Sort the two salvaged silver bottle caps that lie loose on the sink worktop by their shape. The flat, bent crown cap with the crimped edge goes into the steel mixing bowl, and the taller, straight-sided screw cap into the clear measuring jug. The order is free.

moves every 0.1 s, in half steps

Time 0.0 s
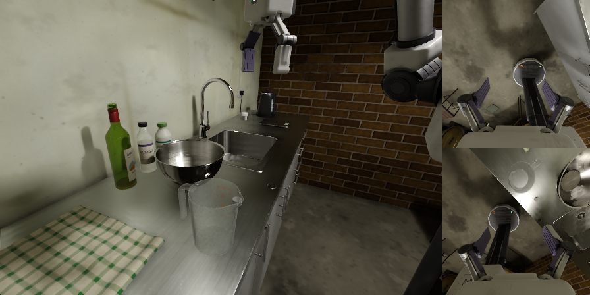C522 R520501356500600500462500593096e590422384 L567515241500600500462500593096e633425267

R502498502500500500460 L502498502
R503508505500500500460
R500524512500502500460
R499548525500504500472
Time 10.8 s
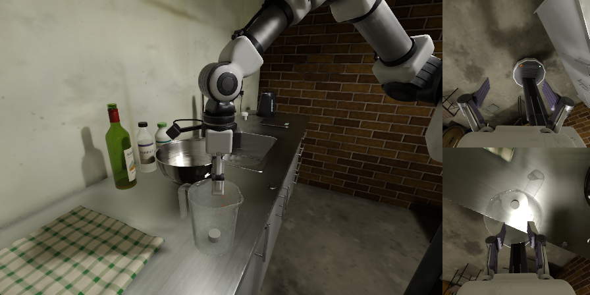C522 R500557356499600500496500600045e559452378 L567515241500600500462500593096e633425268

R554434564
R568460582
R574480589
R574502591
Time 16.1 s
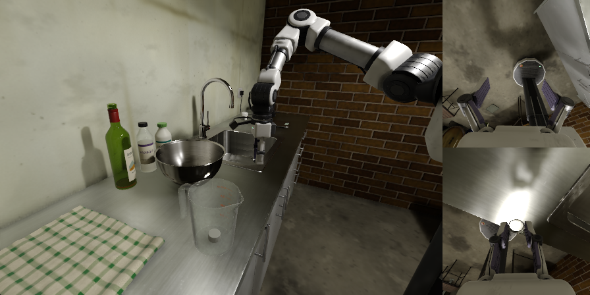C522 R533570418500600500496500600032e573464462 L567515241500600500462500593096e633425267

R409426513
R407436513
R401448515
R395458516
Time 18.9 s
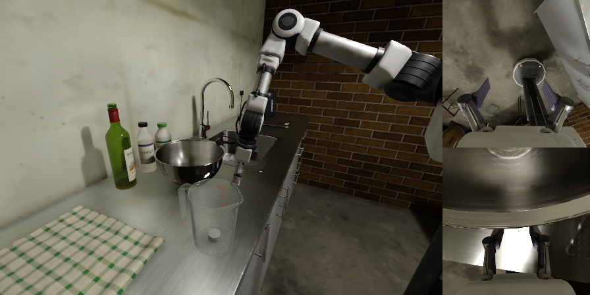C522 R518593418483598504522500597050e555470441 L567515241500600500462500593096e633425267

hold
R500506498
R498516498
R498516500
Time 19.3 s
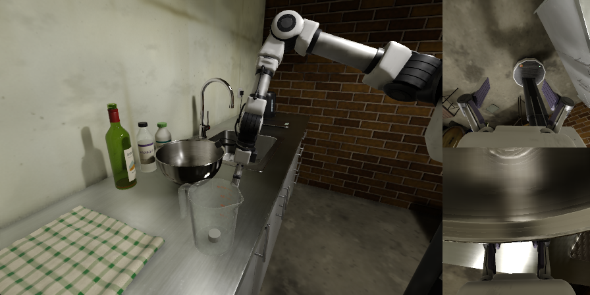C522 R517595418483598504522500597050e554471439 L567515241500600500462500593096e633425267

R500510500
R502504500
R504500499
hold
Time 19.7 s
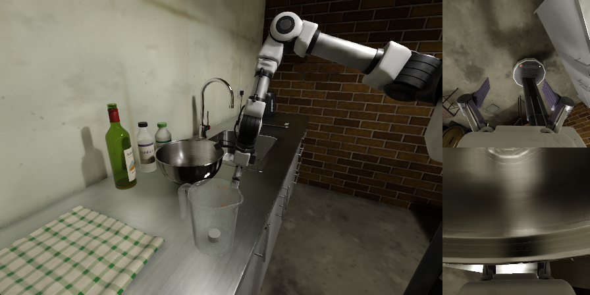C522 R517596418483598504522500597050e553472438 L567515241500600500462500593096e633425267

R504498499500500500472
hold
hold
hold
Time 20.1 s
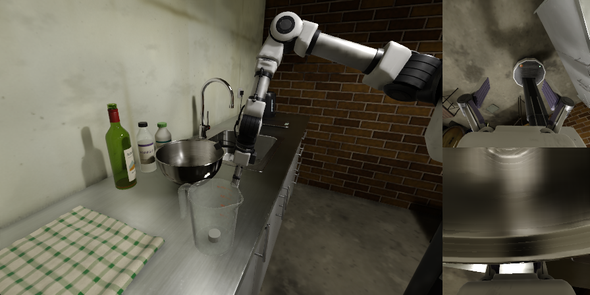C522 R516596418483599504522500597031e553472438 L567515241500600500462500593096e633425267

R504498499
hold
hold
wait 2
R506498499
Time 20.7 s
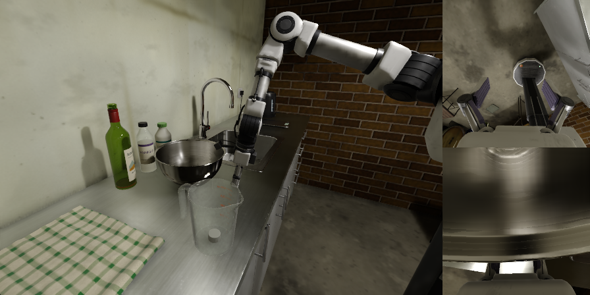C522 R516596418483598504522500597029e553472438 L567515241500600500462500593096e633425267

hold
hold
hold
hold
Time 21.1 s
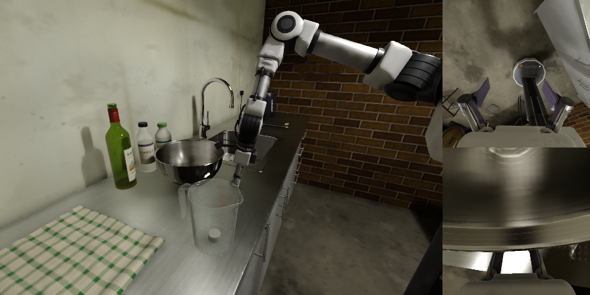C522 R517596418483598504522500597022e553472439 L567515241500600500462500593096e633425267

hold
R502498500500500500500
hold
hold
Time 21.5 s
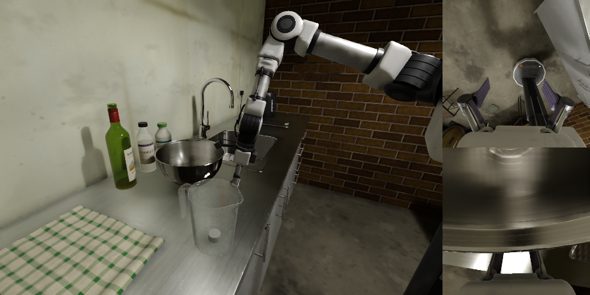C522 R517596418483599503522501597022e553472439 L567515241500600500462500593096e633425267

R504500499
hold
R504500499500500500530
R506494499
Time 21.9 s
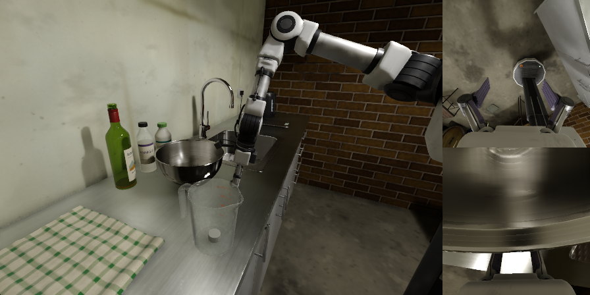C522 R517596418483599503522501597033e553472439 L567515241500600500462500593096e633425267

R506486499
R506486499
R506492499
hold
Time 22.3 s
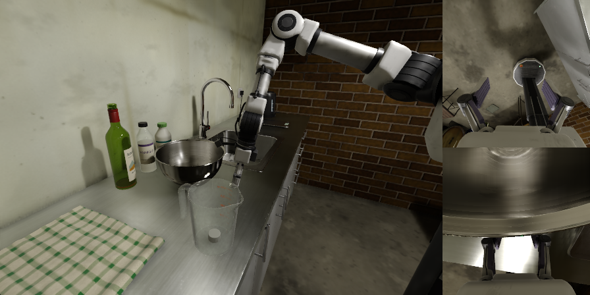C522 R517594418483599503522501597052e554470440 L567515241500600500462500593096e633425267

hold
R495504495502502502500
R488510490503504504500
R489512488
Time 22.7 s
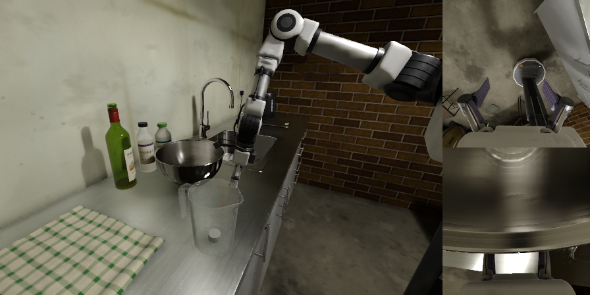C522 R516595417482598505524500597052e553471437 L567515241500600500462500593096e633425267

R496512493500502502500
R502506498
hold
hold
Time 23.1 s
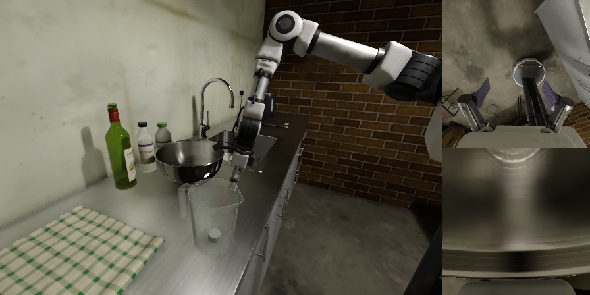C522 R515597416482598505524500597052e551472434 L567515241500600500462500593096e633425267

R504498499500500500475
hold
hold
hold
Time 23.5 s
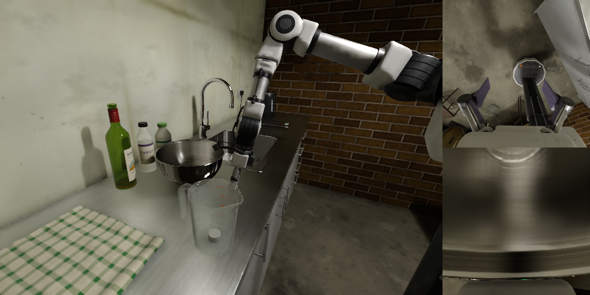C522 R515597416482598505524500597032e551472434 L567515241500600500462500593096e633425267

hold
R504498499500500500494
hold
hold
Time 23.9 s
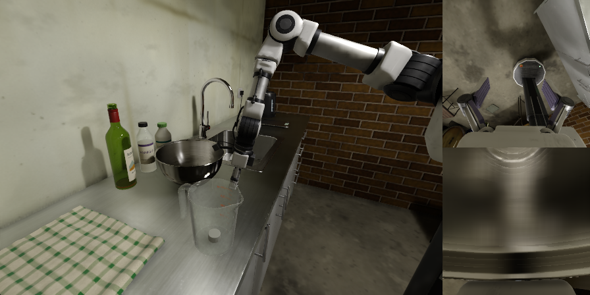C522 R515597416482598505524500597031e551472434 L567515241500600500462500593096e633425267

R508482498
R512462498500500498500
R516434497499500496500
R518412496499500494500
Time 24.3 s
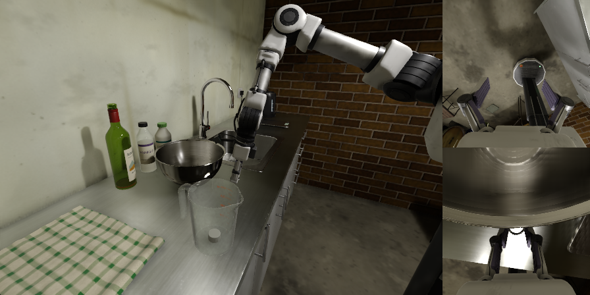C522 R516587416484599504524500597031e555467438 L567515241500600500462500593096e633425267

R519394494498500492500
R515388495498500490500
R498386500498498492500
R479394506500498492500
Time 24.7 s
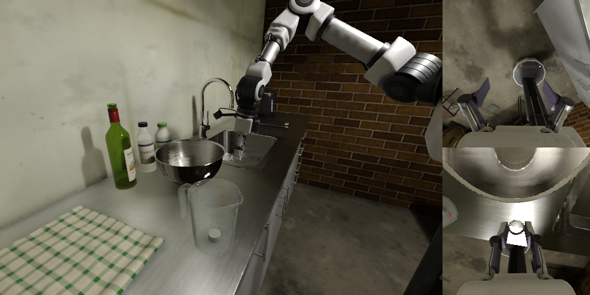C522 R517565416488599502523500597031e567456448 L567515241500600500462500593096e633425267

R448410515500500492500
R421430521498500492500
R401458525498500492500
R395480526499498494500
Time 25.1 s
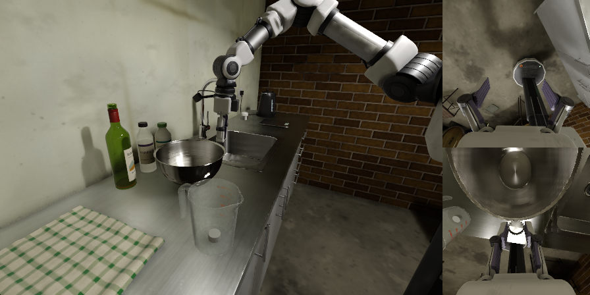C522 R500553420496600501524500597031e565452441 L567515241500600500462500593096e633425267

R393502526499498496500
R399516527500500498500
R417526521500500498500
R436526517500498498500
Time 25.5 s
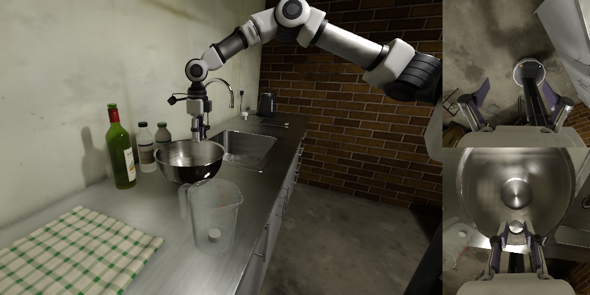C522 R480556425500600500523500597031e553464429 L567515241500600500462500593096e633425267

R458522513
R477514507
R492506502
hold
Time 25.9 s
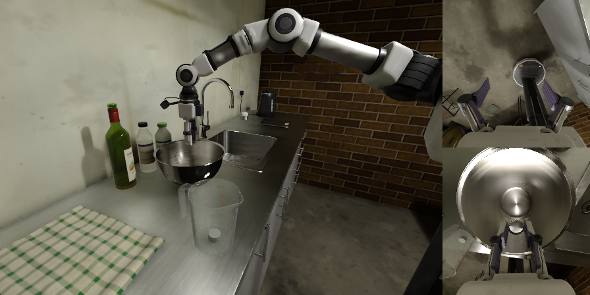C522 R475559427500600500522500598031e548473425 L567515241500600500462500593096e633425267

hold
hold
hold
R502516500
R502536500
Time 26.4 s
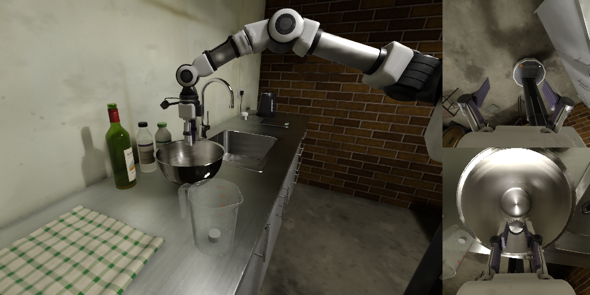C522 R475560427500600500522500598031e548474425 L567515241500600500462500593096e633425267

R500564500
R500582500502500500500
R500590500
R502586500
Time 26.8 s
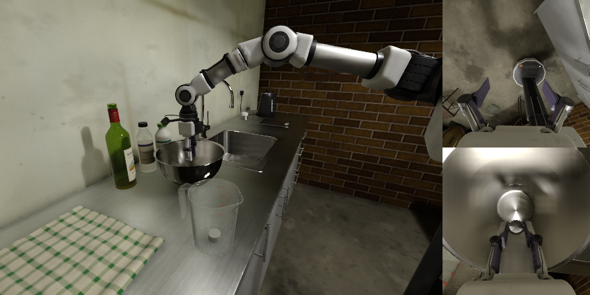C522 R474574427501600500522499598031e544485421 L567515241500600500462500593096e633425267

R504574499
R506560499
R506548499
R504538499
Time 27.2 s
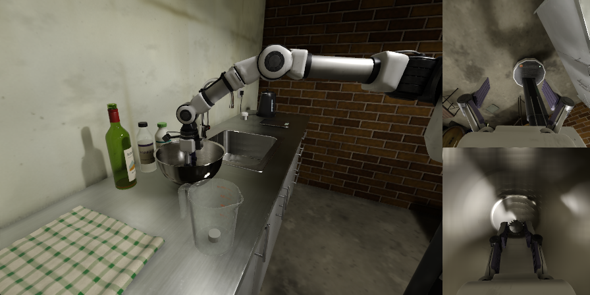C522 R474591427501600501522499597031e542496419 L567515241500600500462500593096e633425267

R504524499
R504514499500500500511
hold
hold
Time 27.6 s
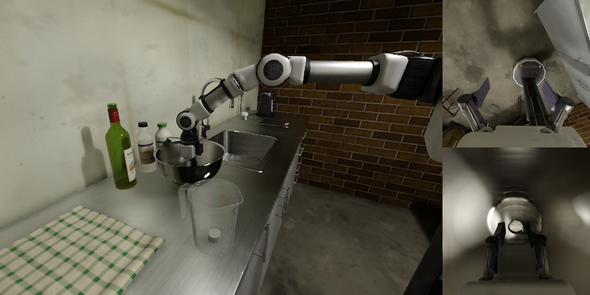C522 R474595427501600501522499598043e541500418 L567515241500600500462500593096e633425267

hold
hold
hold
hold
R504478499
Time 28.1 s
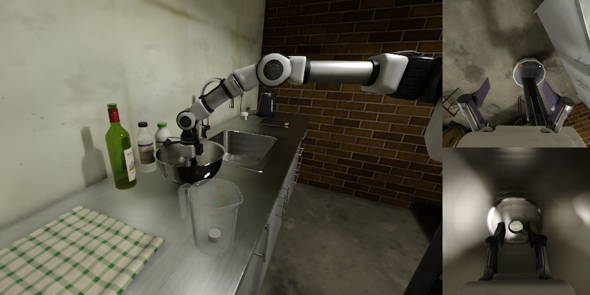C522 R474595427501600501522499598043e541500419 L567515241500600500462500593096e633425267

R504456497
R505424497
R506402499500500500537
R504388499
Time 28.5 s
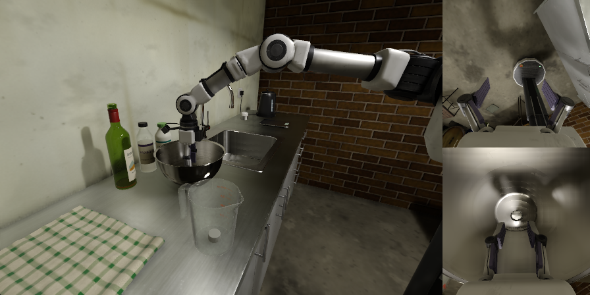C522 R474579427500600500522500598048e543488421 L567515241500600500462500593096e633425267

R504388499
R504392499
R504402499
R504426499
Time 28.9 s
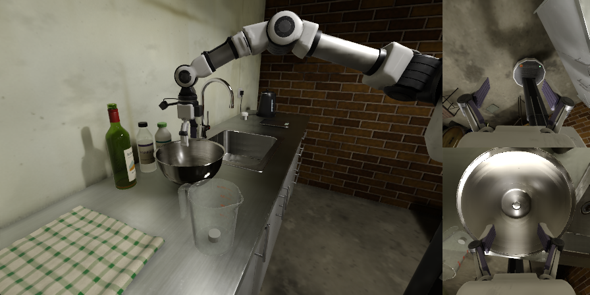C522 R474558427500600500522500598079e547474424 L567515241500600500462500593096e633425267

R504452499
R504476499
hold
hold
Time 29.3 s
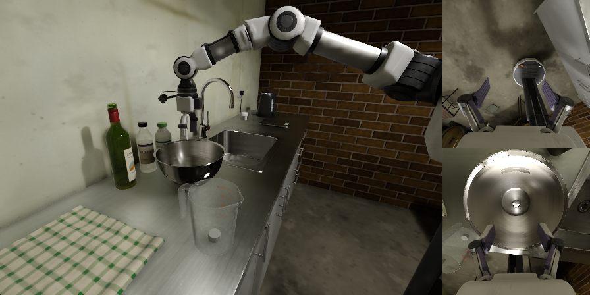C522 R474554427501600500522499598079e548472424 L567515241500600500462500593096e633425267

hold
hold
hold
hold
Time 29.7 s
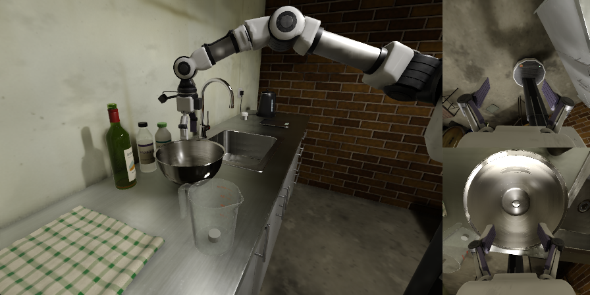C522 R474554427501600500522499598079e548472424 L567515241500600500462500593096e633425267

hold
hold
hold
hold
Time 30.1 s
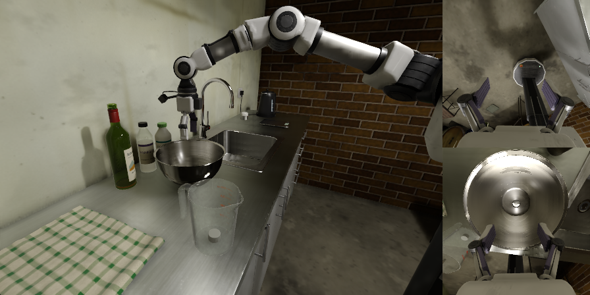C522 R474554427501600500522499598079e548472424 L567515241500600500462500593096e633425267

done
